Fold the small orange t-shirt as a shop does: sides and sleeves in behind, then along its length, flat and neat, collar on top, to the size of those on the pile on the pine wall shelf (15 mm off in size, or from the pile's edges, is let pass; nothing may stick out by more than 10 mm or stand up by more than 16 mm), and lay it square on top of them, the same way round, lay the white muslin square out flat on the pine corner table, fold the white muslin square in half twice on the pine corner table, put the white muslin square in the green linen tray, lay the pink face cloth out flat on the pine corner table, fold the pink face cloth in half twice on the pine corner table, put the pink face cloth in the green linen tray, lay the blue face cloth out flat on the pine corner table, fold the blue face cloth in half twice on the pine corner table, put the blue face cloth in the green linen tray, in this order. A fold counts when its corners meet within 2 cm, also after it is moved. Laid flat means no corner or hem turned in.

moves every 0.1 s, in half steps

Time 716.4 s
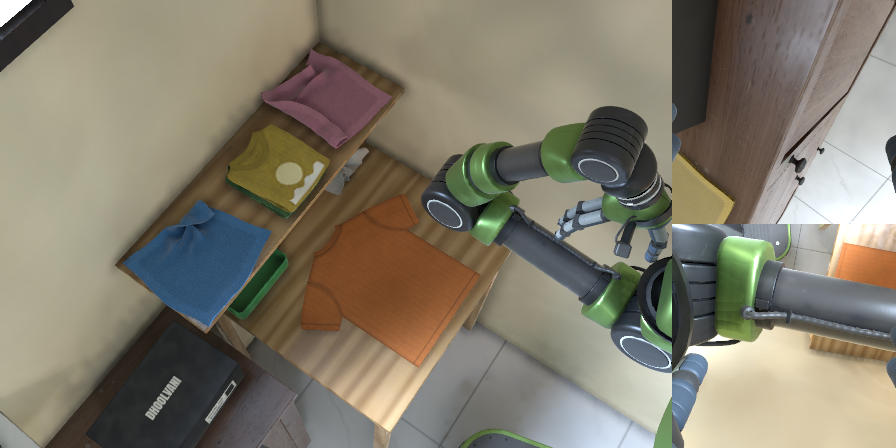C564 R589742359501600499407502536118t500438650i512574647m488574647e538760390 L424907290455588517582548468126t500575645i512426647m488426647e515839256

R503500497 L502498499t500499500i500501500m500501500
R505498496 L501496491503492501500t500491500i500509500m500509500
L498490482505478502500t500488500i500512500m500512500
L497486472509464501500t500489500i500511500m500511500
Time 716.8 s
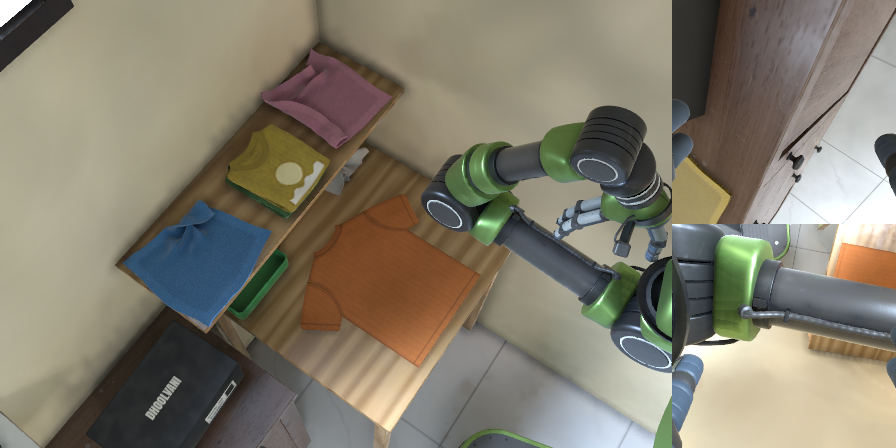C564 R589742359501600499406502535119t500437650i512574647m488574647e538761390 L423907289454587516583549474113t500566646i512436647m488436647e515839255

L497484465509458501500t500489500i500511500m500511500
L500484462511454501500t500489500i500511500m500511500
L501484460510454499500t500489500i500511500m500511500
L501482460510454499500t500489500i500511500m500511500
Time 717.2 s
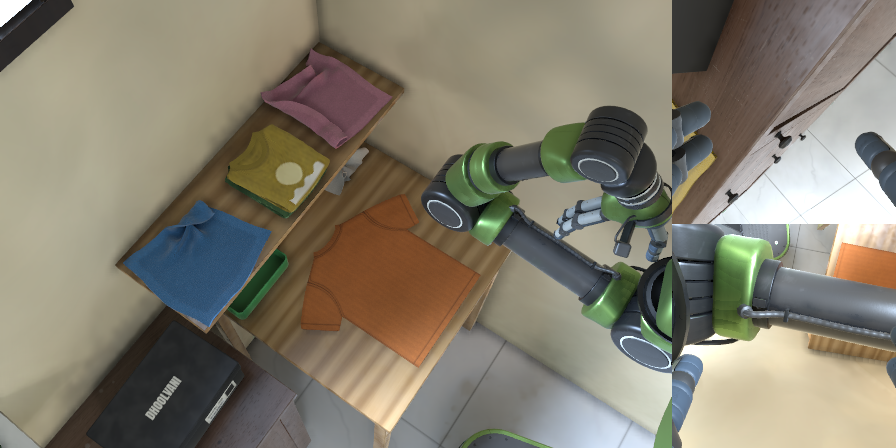C564 R589742359501600499406501535120t500437650i512574647m488574647e538760390 L423904283451587509587549498088t500553646i512448647m488448647e517842252

L505484460510454499500t500489500i500511500m500511500
L507484459512454498500t500489500i500511500m500511500
L510482461511454496500t500489500i500511500m500511500
L512482462511454494500t500489500i500512500m500512500
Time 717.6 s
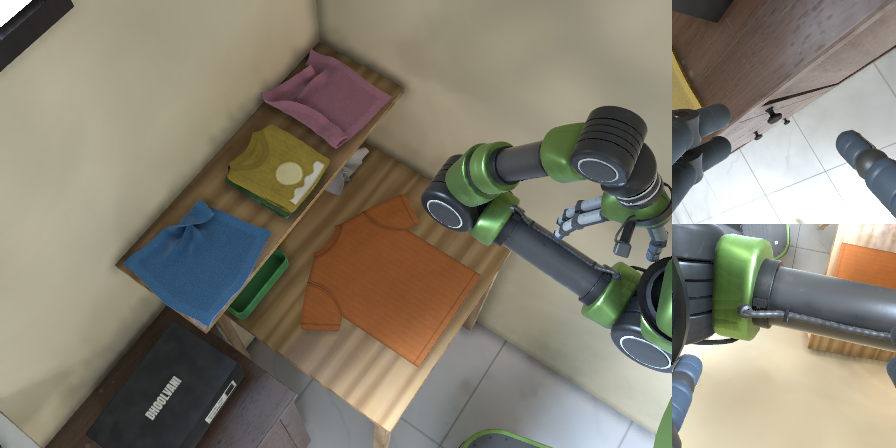C564 R589742359501600499406501535120t500437650i512574647m488574647e538760390 L424902277451587501585548522063t500541646i512460647m488460647e519844249

L516484461511454494500t500488500i500512500m500512500
L519484462511454494500t500496499i500503499m500503499
L521484463512454492500t500485497i500512498m500512498
L524482464512454492500t500497499i500502499m500502499
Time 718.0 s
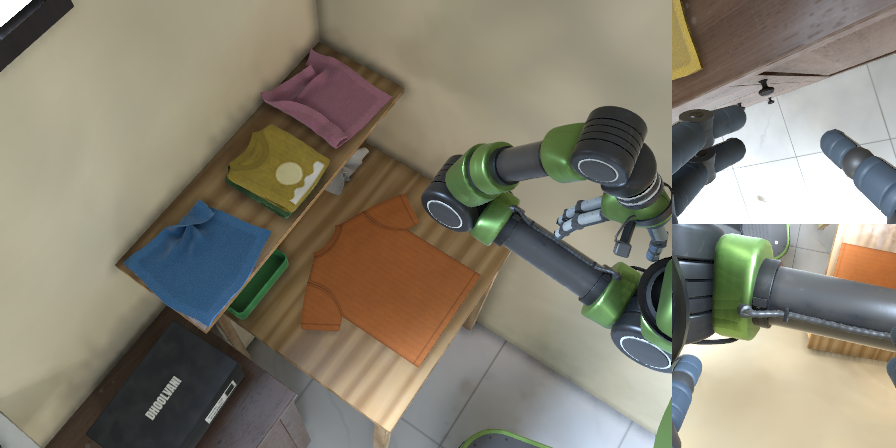C564 R589742359501600499406501535120t500436650i512574647m488574647e538760390 L426899271455589495578542546041t500529645i512471646m488471646e522847246

L526482464512454492500t500486497i500511498m500511498
L528482465513456489500t500501501i500499501m500499501
L531482466513456489500t500503501i500500501m500500501
L533480468513456487500t500506502
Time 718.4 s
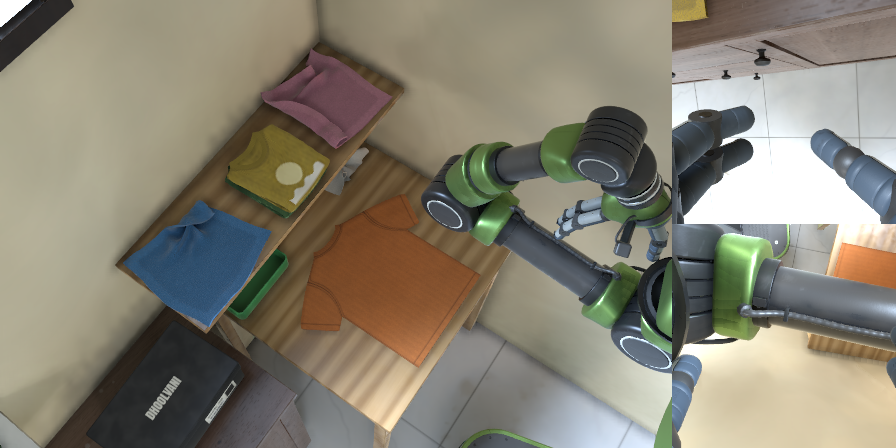C564 R589742359501600499406501535120t500436649i512574647m488574647e538760390 L431897266462592491566535566037t500527645i512473646m488473646e524849243

L537482471513456487500
L538480470514456485500i500499500m500499500
L539478472514456485500
L544478474513458483500
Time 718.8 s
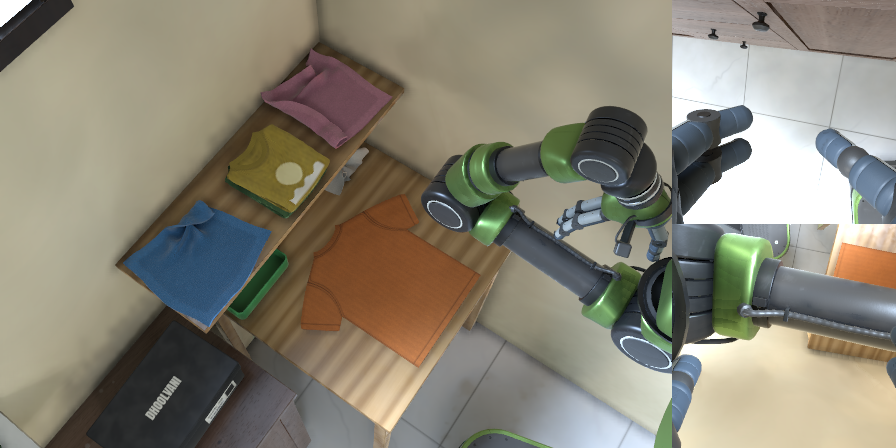C564 R589742359501600499406502535121t500436649i512574647m488574647e538761390 L437894261472595489551524583040t500529646i512472646m488472646e528851240

L545478476513458483500
L547476478515458482500
L550476479514460480500
L552474480514460480500
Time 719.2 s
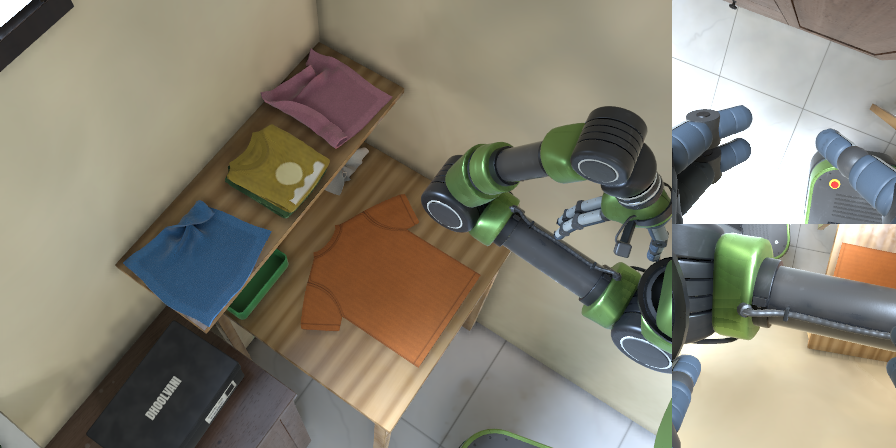C564 R589742359501600499406502534121t500436649i512574647m488574647e538761390 L444890258483598492533514593040t500529646i512472646m488472646e531853237

L554472484514460478500
L556472485516460478500
L559468486516462478500
L549474490513470481500
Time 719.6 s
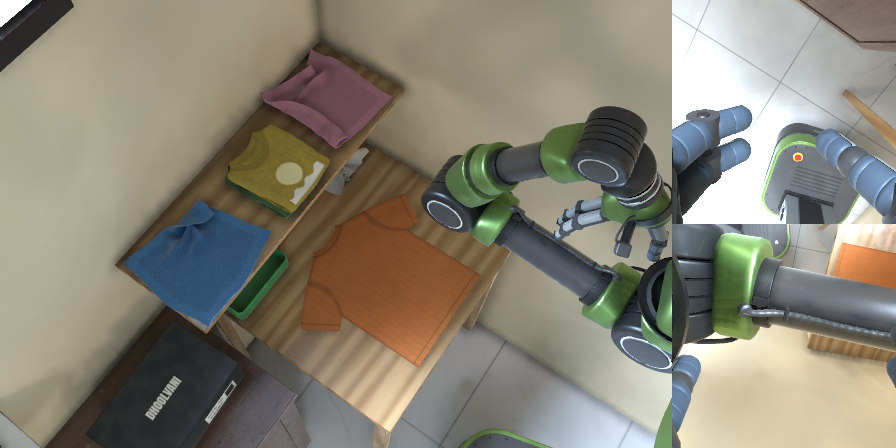C564 R589742359501600499406502534121t500436649i512574647m488574647e538761390 L453886256496600498513503599040t500529646i512472646m488472646e535855235

L534482495508480487500
hold
hold
hold
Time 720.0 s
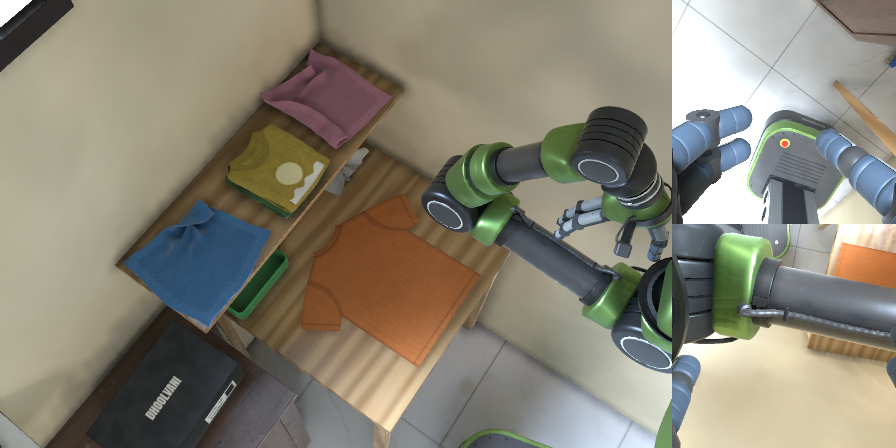C564 R589742359501600499406502534121t500435649i512574647m488574647e538761390 L456885256500600500507500600040t500529646i512472646m488472646e537856234

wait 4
L503498497
hold
hold
hold
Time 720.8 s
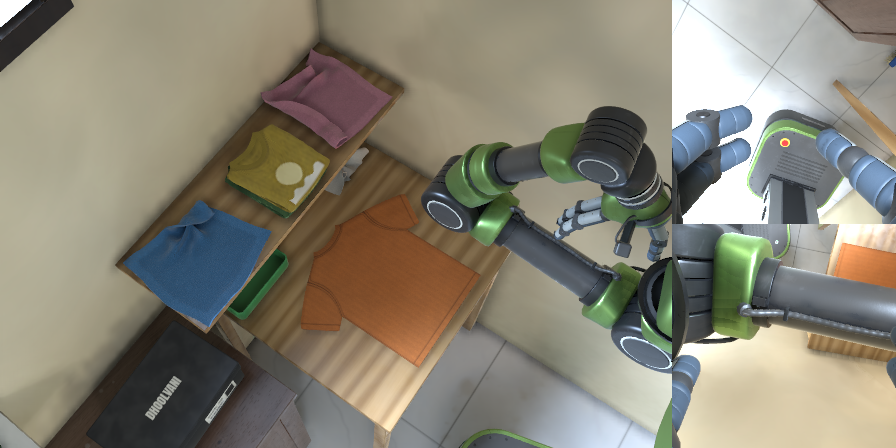C564 R589742359501600499406502534121t500435649i512574647m488574647e538761390 L456885255500600500507500600040t500529646i512472646m488472646e537856234

R496498501491502486500
R485496507485502474500
R483492512479504463500
R483488512477504457500
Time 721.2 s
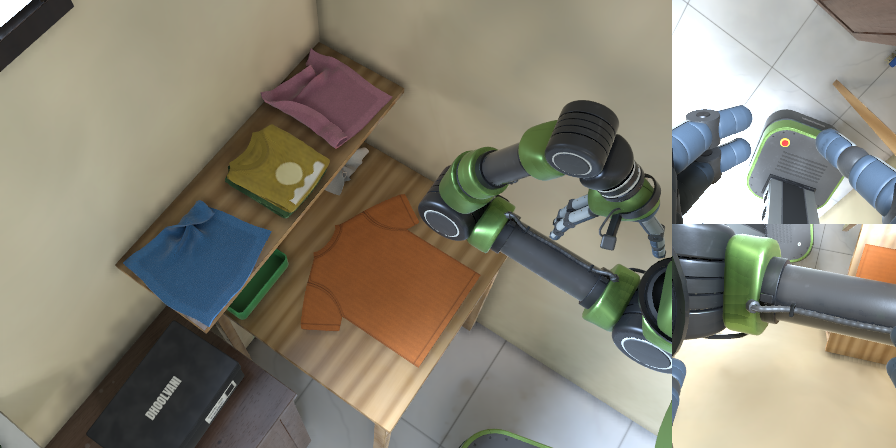C564 R587741360515599492408516534126t500426646i512574647m488574647e537767389 L456885255500600500507500600040t500529646i512472646m488472646e537856234

R493486511478504455500
R503482508482506453500
R512476504483506451500
R516470503485506450500
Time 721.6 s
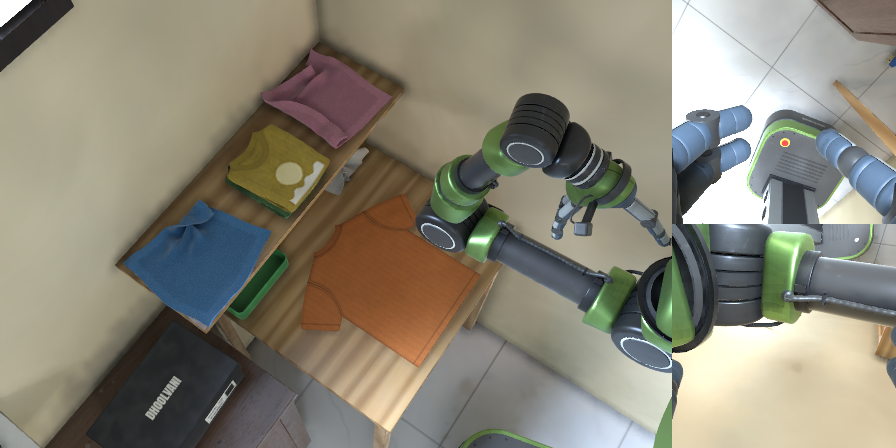C564 R588738361539590481416543534126t500425646i512574647m488574647e537777388 L456885255500600500507500600040t500529646i512472646m488472646e537856234

R516466505487504449500
R515462506489504449500
R511460509489502449500
R510458509489502449500
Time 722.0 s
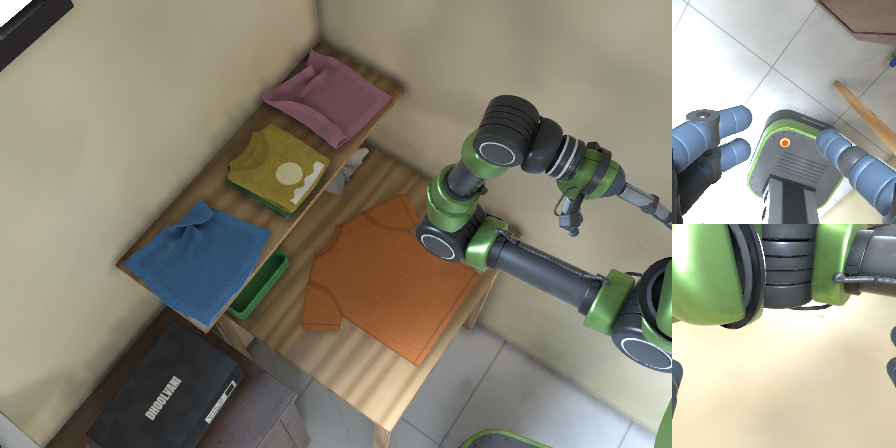C564 R590732362561575475432566532126t500425646i512574647m488574647e537786387 L456885255500600500507500600040t500529646i512472646m488472646e537856234

R504456511489500449500
R500454513489500449500
R495452516489498449500
R489452518489498449500
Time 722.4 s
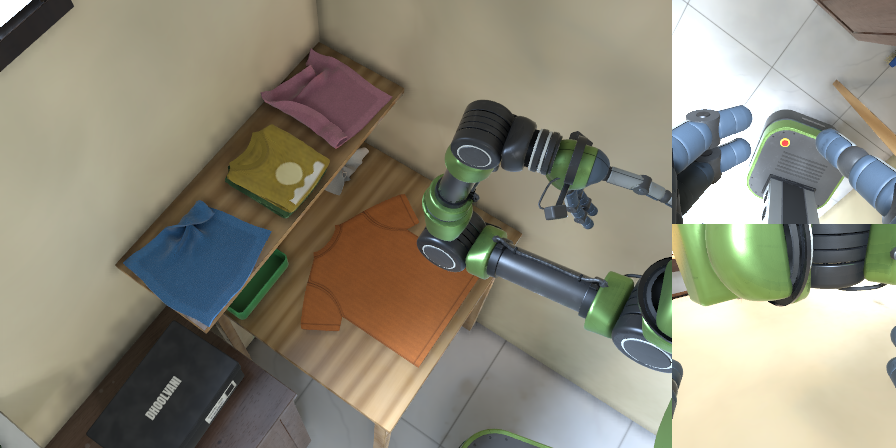C564 R590724365579554471453584527126t500425646i512574647m488574647e538793386 L456885255500600500507500600040t500529646i512472646m488472646e537856234

R484452522491496448500
R481452524491494450500
R477452527491492450500
R474454528491490450500
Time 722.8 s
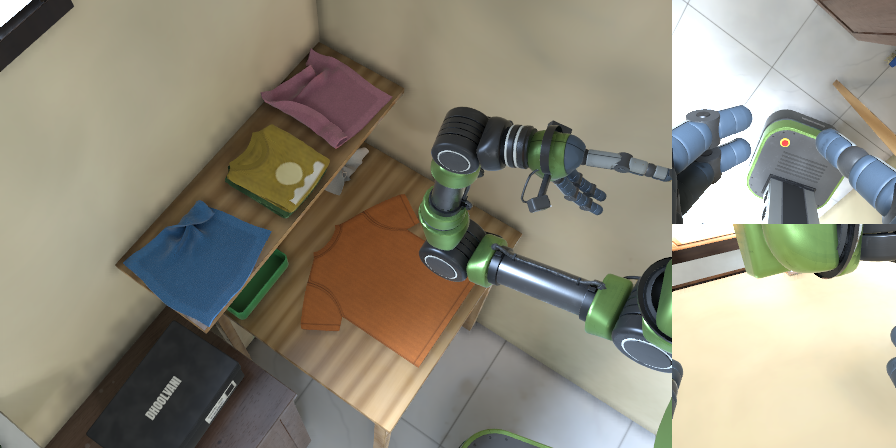C564 R587716368591529472477595522126t500425646i512574647m488574647e540801384 L456885255500600500507500600040t500529646i512472646m488472646e537856234

R470456531493488449500
R467458532496486451500
R463458534498484450500
R461460534498482452500
